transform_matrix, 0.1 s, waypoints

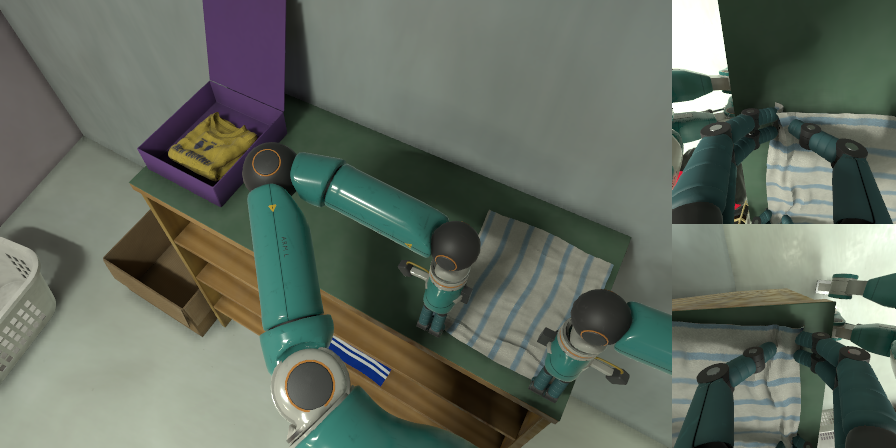R 377 -34 865, -2 1 -100, -100 -8 2, 17, tips 0 -17 143, 12 18 145, -12 18 145. L 362 167 864, -3 -2 -100, 100 8 -3, 9, tips 0 12 141, 12 -14 143, -12 -14 144. Base. Camera -26 42 1758, 41 37 -83, 61 -79 -6
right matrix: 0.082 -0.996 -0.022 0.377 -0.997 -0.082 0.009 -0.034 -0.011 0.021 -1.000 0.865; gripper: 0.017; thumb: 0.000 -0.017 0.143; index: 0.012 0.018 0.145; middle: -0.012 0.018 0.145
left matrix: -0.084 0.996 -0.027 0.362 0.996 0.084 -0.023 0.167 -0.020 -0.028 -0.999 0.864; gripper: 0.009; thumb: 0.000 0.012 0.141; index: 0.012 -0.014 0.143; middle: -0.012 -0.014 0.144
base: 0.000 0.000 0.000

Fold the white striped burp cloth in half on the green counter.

right matrix: 0.078 -0.996 -0.029 0.378 -0.997 -0.079 0.012 -0.035 -0.015 0.028 -1.000 0.864; gripper: 0.000; thumb: 0.000 -0.001 0.137; index: 0.012 0.004 0.141; middle: -0.012 0.005 0.141
left matrix: -0.085 0.996 -0.031 0.363 0.996 0.084 -0.023 0.167 -0.020 -0.032 -0.999 0.864; gripper: 0.000; thumb: 0.000 -0.003 0.135; index: 0.012 0.000 0.139; middle: -0.012 0.001 0.138
